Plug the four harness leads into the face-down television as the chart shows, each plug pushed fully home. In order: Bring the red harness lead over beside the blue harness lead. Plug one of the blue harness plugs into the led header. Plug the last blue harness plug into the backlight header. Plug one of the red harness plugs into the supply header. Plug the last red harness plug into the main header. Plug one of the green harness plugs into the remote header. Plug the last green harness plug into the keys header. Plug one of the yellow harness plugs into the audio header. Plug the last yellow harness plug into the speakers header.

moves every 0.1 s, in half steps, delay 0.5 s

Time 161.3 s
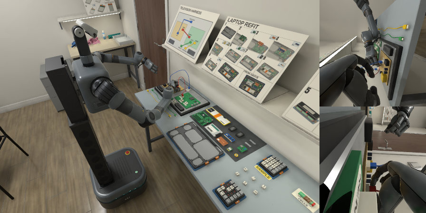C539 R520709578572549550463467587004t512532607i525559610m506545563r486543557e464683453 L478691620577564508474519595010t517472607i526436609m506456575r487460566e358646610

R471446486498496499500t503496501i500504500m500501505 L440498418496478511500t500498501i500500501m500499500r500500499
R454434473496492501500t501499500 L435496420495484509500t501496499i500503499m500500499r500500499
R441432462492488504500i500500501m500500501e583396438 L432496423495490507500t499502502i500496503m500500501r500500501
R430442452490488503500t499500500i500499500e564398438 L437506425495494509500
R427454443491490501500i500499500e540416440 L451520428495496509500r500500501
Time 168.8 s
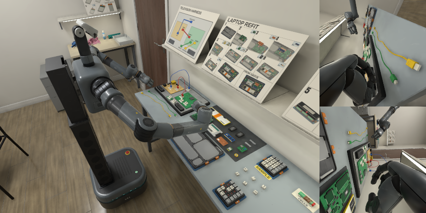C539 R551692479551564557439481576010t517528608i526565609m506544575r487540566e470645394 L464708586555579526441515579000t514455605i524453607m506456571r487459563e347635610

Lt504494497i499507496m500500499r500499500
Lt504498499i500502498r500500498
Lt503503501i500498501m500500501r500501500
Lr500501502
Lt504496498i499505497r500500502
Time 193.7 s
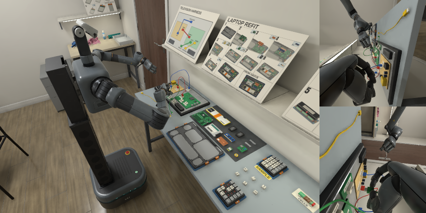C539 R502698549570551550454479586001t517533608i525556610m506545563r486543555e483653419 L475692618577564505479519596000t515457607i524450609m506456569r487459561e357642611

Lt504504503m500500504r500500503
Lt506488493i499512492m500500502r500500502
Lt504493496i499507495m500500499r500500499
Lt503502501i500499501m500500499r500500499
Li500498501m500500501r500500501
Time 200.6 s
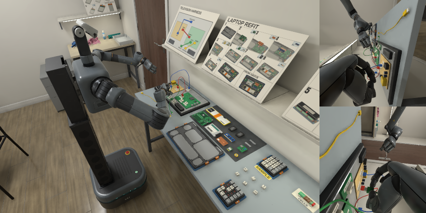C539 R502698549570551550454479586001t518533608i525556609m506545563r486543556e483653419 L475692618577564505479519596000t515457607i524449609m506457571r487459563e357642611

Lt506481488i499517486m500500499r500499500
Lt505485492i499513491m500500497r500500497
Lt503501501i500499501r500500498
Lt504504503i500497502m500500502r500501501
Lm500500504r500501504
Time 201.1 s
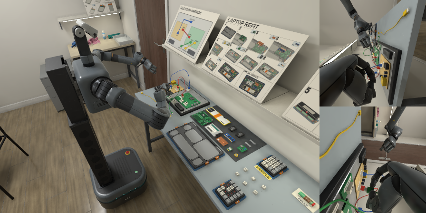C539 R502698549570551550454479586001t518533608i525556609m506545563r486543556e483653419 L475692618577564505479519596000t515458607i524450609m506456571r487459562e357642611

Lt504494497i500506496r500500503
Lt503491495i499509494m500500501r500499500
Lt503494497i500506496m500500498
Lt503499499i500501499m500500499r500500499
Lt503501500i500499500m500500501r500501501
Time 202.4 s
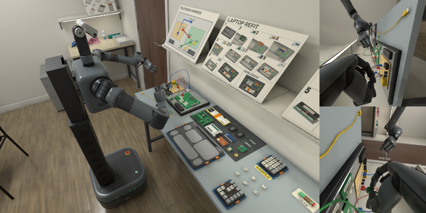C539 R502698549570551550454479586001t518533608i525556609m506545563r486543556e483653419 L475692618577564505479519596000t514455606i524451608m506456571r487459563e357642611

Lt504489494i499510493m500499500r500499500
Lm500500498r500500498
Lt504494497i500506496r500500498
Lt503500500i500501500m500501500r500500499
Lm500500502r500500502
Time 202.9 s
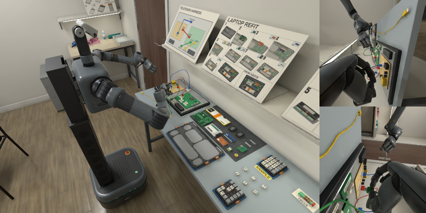C539 R502698549570551550454479586001t518533608i525556609m506545563r486543556e483653419 L475692618577564505479519596000t515458608i524449609m506457571r487459563e357642611

Lt504494497i500506496r500500502
Lt504492496i500507495m500499500r500500501
Lm500500498r500500499
Lt504495498i500505497r500500498
R498508499501500498500 Lt503497499i500503498r500500499
R498518499502498494500 Lm500500501
R499524497504498495500 Lr500500501
R499528497503498497500 Lt504496498i500504497
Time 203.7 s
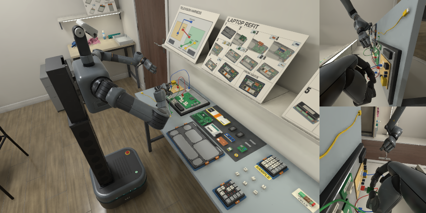C539 R502698549570551550454479586001t518533608i525556609m506545563r486543556e483653419 L475692618577564505479519596000t515456607i524451608m506456571r487459564e357642611

R499524497 Li500505497
R499518497e491516501 Lt503495497
R500514500 Lt503494497m500500499r500500499
R500512500
R500510500
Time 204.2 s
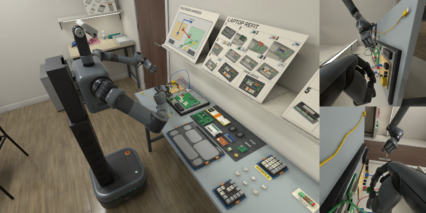C539 R502703548571548551453479585001t518533608i525556609m506545563r486543556e479661418 L475692618577564504479519596000t515457607i524450609m506456571r487459563e357642611

R500510500t502513494i499487491 Lt504496498
Rt503515493i499485490
Rt504517491i499484488
Rt504519490i499482486 Lt503495498
Rt505521488i499480484 Lt503495497
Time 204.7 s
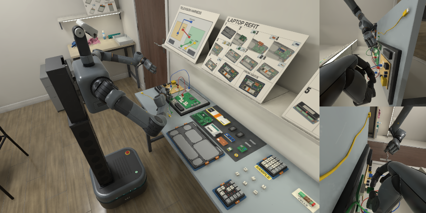C539 R502706548571547552452478585001t518533608i525556609m506545563r486543556e477664418 L475692618577564505479519596000t515456607i524450609m506456570r487459562e357642611

Rt505522487
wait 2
Li500506496
hold
Lt504493497i500507496
Lt504493496i499507495
Lt504494497i500505496m500500499r500500499
Lt503498499i500502499m500500501r500500501
Lt504494497i500506496m500500501r500500501
Lt504491495i499509494m500500499r500499500
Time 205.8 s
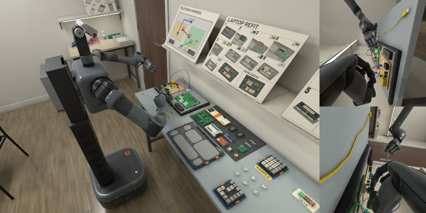C539 R502707548571547552452479585001t517533608i525556609m506545563r486543556e476665418 L475692618577564505479519596000t514456606i524451608m506456570r487459562e357642611

Lt504491496i499508495r500500499
Lt504495498i500504497m500500499
Lt503501501i500499501m500500501r500501501
Lm500500503r500501502
Lt504495497i500506496r500500502
Lt504492496i500507495m500500501r500499500
Lt503493497m500500499
Lt504492496i500507495m500500498r500500498
Lt503496498i499504497r500500499
Lt503497498i500503498
Li500504498
Lt504493496i500507495
Lt504490494i499510493r500500499
Lt504492496i499508495m500500499
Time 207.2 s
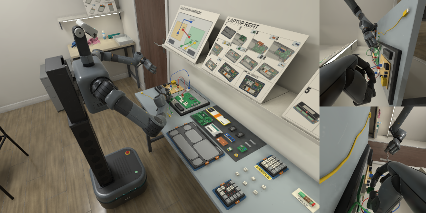C539 R502707548571547552452479585001t517533608i525556609m506545563r486543556e476665418 L475692618577564505479519596000t515456607i524450608m506456570r487459562e357642611

Lt504494497i499506496
Lt504497499i500503498
R500512500 Lm500500501r500500501
R500518500 Lt504494498i499505497
R500520500 Lt504492496i499508495m500499500
R502522501 Lt504495498i500505497m500500499r500500499
Lt503499500i500501500m500500501r500500501
Lt503500500i500500499m500500502r500500502
R501510498 Li500501499m500500503
R501504498 Lt504494497i500507496
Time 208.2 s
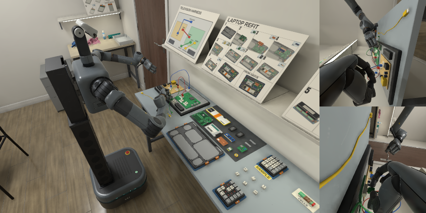C539 R502708548571547552452478585001t516533608i525556609m506545563r486543556e475666418 L475691618577563505479519596000t515456607i524451608m506456570r487459562e357642611

Lt504488493i499512492m500500499r500500499
Lt504492496i500508495m500500497r500500498
Rt509522487i499479483 Lt503501501i500499501m500500499r500500499
Lt503502501i500498501m500500502r500501501
Lt503501500m500500503r500501503
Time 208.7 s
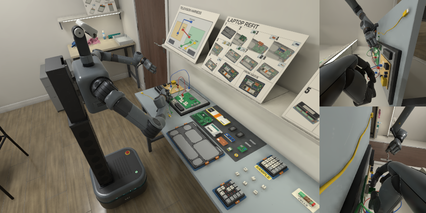C539 R502709548571547552452478585000t514534607i525556609m506545563r486543556e474668418 L475692618577564505479519596000t515457607i524450609m506456572r487459564e357642611

Lt504492496i500507495r500500502
Lt505486491i499513490m500500498r500499499
Lt504488493i499511492m500500497r500500497
Lt504494497i500506496m500500497r500500497
Lt504496499i500504498
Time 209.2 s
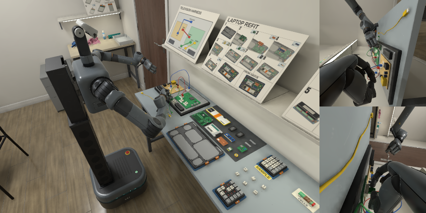C539 R502709548571547552452479585000t514534607i525556610m506545563r486543556e475667418 L475692618577564505479519596000t515458608i524449609m506456571r487460563e357642611

hold
Lt504497499i500503498
Lt503500500i500500499m500500502r500500502
Lt503499499i500502499m500500503r500500503
Lt504491495i499508494m500500502r500500502
Lt505486492i499513491m500500499r500500499
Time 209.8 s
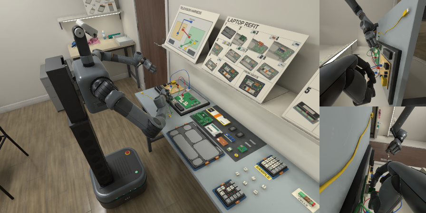C539 R502709548571547552452479585000t514534607i525556610m506545563r486543556e475667418 L475692618577564505479519596000t515456607i524451609m506456569r487459561e357642611

Rt510522487 Lt504489494i499510493m500500497r500500497
Lt503498499i500502499
Lt503503501i500498501m500500501r500500501
Lt504500500i500501499m500500503r500500503
Lt505486492i499513491m500500501r500500501
Lt506482489i499516488m500500498r500499498
Lt504491495i499509494m500500497r500500497
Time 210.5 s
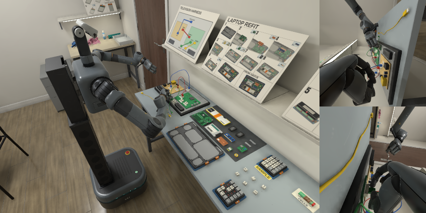C539 R502709548571547552452479585000t514534607i525556610m506545563r486543556e475667418 L475692618577564505479519596000t514455606i524451608m506456570r487459562e357642611

Lt503503502i500498501m500500499r500500499
Lm500500503r500501503
Lt504496498i499504497
Lt505487492i499512491m500500501r500500501
Li499512492m500500498r500499498
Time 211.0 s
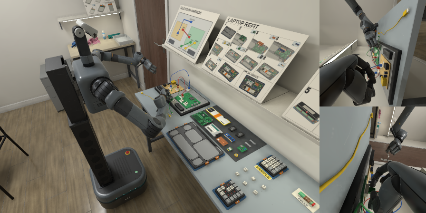C539 R502709548571547552452479585000t515534608i525556610m506545563r486543556e475667418 L475692618577564505479519596000t514454606i524452608m506456570r487459562e357642611

Lt504493497i500507496m500500497
Lt504500501i500501500m500500499
Lt504501501i500499500m500500501r500500501
Lt503502501i500499501m500500503r500501503
Rt511522487i499478482 Lt504494497i500506496
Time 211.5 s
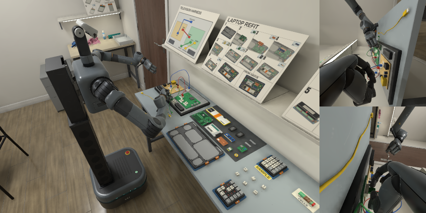C539 R502709548571547552452479585000t515534608i525556610m506545563r486543556e475667418 L475692618577564505479519596000t515456606i524451608m506456572r487460564e357642611

Lt504487492i499512491m500500499r500500499
Lt504491495i500508494
Lt503498499i500502499
Lt504498499i500503498m500500501r500500501
Lt504494497i499506496m500500501r500500501
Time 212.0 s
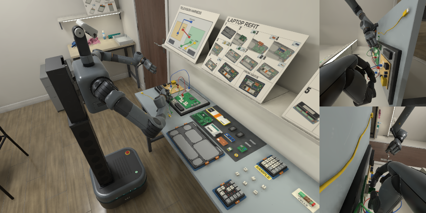C539 R502709548571547552452479585000t515534608i525556610m506545563r486543556e475667418 L475692618577564505479519596000t515458608i524450609m506456571r487460564e357642611

Lt504491495i499508494m500500499r500500499
hold
Lt504494498i500505497
Lt504495498
Lt504497499i500503498
Lt503500500i500501500m500500501r500500501
Lt504498499i500502498m500500502r500500502
Lt504494497i500506496r500500501
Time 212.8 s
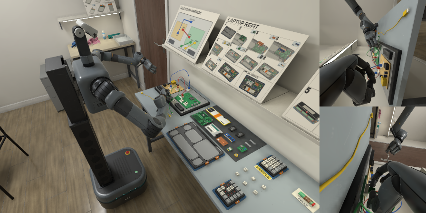C539 R502709548571547552452479585001t517533608i525556610m506545563r486543556e475667418 L475692618577564505479519596000t515457607i524450609m506456570r487459562e357642611

Lt504490495i499509494m500500499
Lt504489494i499510493r500500498
Lt504497498i500503498
Lt503502501i500498501m500500501r500500501
Lt503501500i500500501m500500503r500500503
Lt505487493i499512492m500500501r500500501
Lt505485491i499514490m500500498r500499498
Lt503496499i500503498
Lt503503502i500498501m500500501r500500501
Li500498501m500500503r500501503
Lt503498499i500502498m500500504r500501503
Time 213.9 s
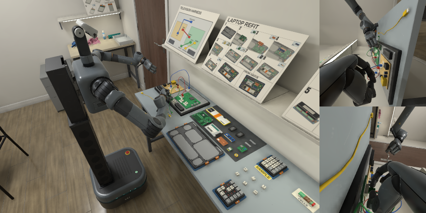C539 R502709548571547552452479585001t518533608i525556610m506545563r486543556e475667418 L475692618577564505479519596000t515457607i524450609m506456571r487459563e357642611

Lt504491495i500508494m500500501r500500501
Lt504490495i499509494m500500498r500500499
Lr500500497
Lt504497498i500504498m500500498r500500498
Lt503500500i500501500m500500501r500499500
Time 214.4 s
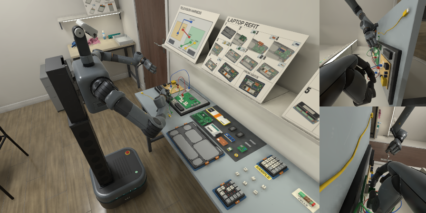C539 R502709548571547552452479585001t518533608i525556610m506545563r486543556e475667418 L475692618577564505479519596000t515458608i524449609m506456571r487459563e357642611

Li500501499r500500502
Lt504493497i500506496r500500501
Lt504490495i499509494m500500499r500500499
Lm500500498
Lt503499499i500501499m500500499
Lt503502501i500499501m500500501r500500502
Lt503499500i500501499m500500503r500501503
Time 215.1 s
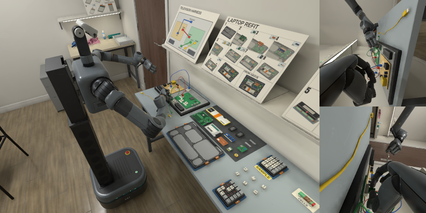C539 R502709548571547552452479585001t518533608i525556610m506545563r486543556e475667418 L475692618577564505479519596000t515457607i524450609m506456572r487459564e357642611

Lt505488493i499512492m500500501r500500501
Lt504488493i499511492m500500498r500500498
Lt503497498i500503498
Lt503502501i500498501m500500501r500501500
Lt504498500i500502499r500500502
Lt505487493i499512492m500500501r500499500
Lm500500497r500499498
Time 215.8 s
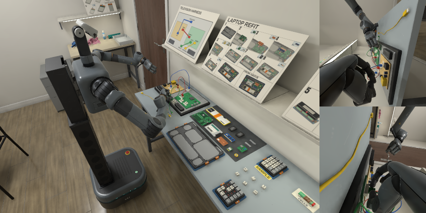C539 R502709548571547552452479585001t518533608i525556610m506545563r486543556e475667418 L475692618577564505479519596000t515456607i524451608m506456572r487459564e357642611

Lt503499499i500501499m500500498
Lt503502501i500498501m500500501r500501501
Lt503502501m500500503r500501503
Lt505487493i499512492m500500501r500500501
Lt505485491i499514490m500500498r500499498
Lt503494497i499506496m500500497r500500497
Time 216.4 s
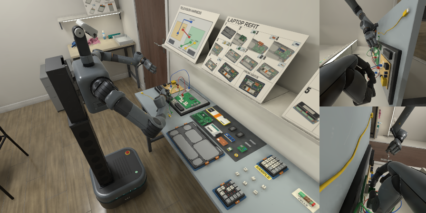C539 R502709548571547552452479585001t518533608i525556610m506545563r486543556e475667418 L475692618577564505479519596000t514455606i524452608m506456571r487459563e357642611

Lt503502501i500498500m500499500r500501500
Li500498501m500500503r500501503
Lt504493496i499507495r500500503
Lt505484490i499515489m500500499r500499499
Lt504488493i499511492m500500497r500500497
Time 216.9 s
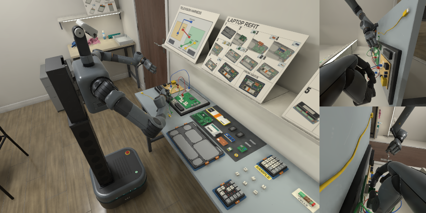C539 R502709548571547552452479585001t518533608i525556610m506545563r486543556e475667418 L475692618577564505479519596000t514455606i524452608m506456571r487459563e357642611

Lt504497499i500503498r500500497
Lt503503502i500498501m500500501r500500501
Lt504498500i500503499m500500502
Lt505489494i499511493m500500501r500500501
Li499511493m500500498r500499499
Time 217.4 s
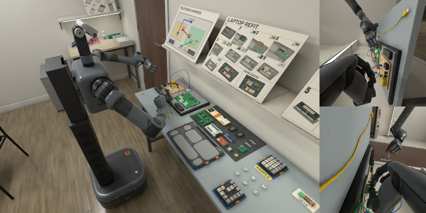C539 R502709548571547552452479585001t518533608i525556610m506545563r486543556e475667418 L475692618577564505479519596000t514456606i524451608m506456572r487460564e357642611

Lt502501500i500499500m500500499r500500499
Lt503502501m500500501r500500501
Lm500500503r500501503
Lt505486492i499513490m500500501r500500501
Lt505484491i499514490m500500498r500499498
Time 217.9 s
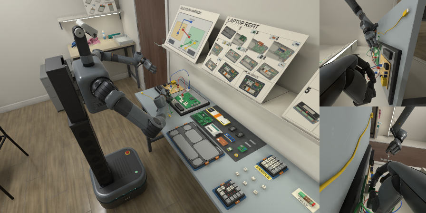C539 R502709548571547552452479585001t518533608i525556610m506545563r486543556e475667418 L475692618577564505479519596000t514456607i524451608m506456571r487459563e357642611

Lt504491495i499509494m500500497r500500497
Lt503503501i500498501m500500499r500500499
Lt503503502m500500502r500500502
Lt504494497i499506496m500500503r500500503
Lt506483489i499516488m500500499r500500499
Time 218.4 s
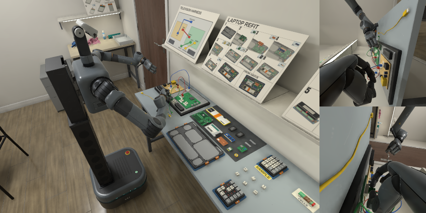C539 R502709548571547552452479585001t518533608i525556610m506545563r486543556e475667418 L475692618577564505479519596000t515457607i524450608m506456572r487460564e357642611

Lt505487493i499512492m500500497r500500497
Lt503499500i500501499
Lt503503502i500497501m500500501r500500501
Li500498501m500500504r500500503
Lt505487492i499512491m500500502r500500502
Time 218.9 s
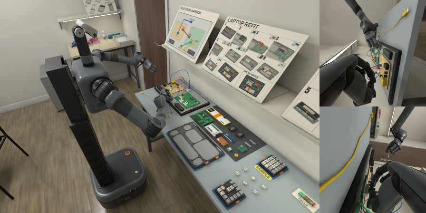C539 R502709548571547552452479585001t518533608i525556610m506545563r486543556e475667418 L475692618577564505479519596000t515457607i524450609m506456572r487459564e357642611

Lt506483490i499516489m500500498r500500499
Lt504491495i499509494r500500497
Lt503503502i500498502m500500499r500500499
Lm500500502r500500502
Li500499500m500500504r500500504
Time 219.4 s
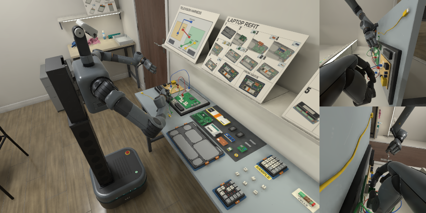C539 R502709548571547552452479585001t518533608i525556610m506545563r486543556e475667418 L475692618577564505479519596000t515457607i524449609m506457571r487459563e357642611

Lt504495497i500505496m500500502r500500502
Lt504490495i499509494m500499500r500500499
Lt504488493i499511492m500500497r500500498
Lt504493497i500507496m500500497r500500497
Lt503502501i500498501m500500499r500500499
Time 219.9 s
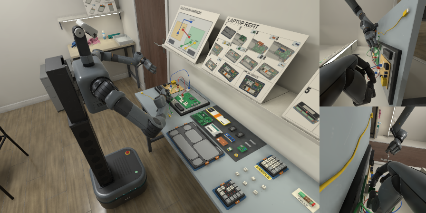C539 R502709548571547552452479585001t518533608i525556610m506545563r486543556e475667418 L475692618577564505479519596000t514457607i524450609m506456570r487459562e357642611

Lm500500502r500500502
Lt504498499i500502498m500500504r500500503
Lt505486492i499513491m500500501r500500501
Lt505484491i499514490m500500497r500500498
Lt504491496i500508495m500500497r500500497
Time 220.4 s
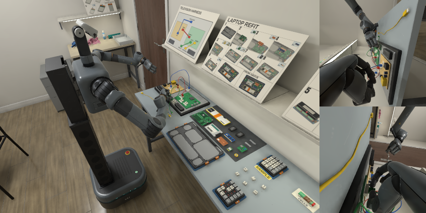C539 R502709548571547552452479585001t518533608i525556610m506545563r486543556e475667418 L475692618577564505479519596000t514456607i524451609m506456570r487459562e357642611

Lt503503501i500498501m500500499r500500499
Lm500500502r500500502
Lt504498499i500503498m500500503r500500503
Lt506483489i499516488m500500501r500500501
Lm500500497r500500497
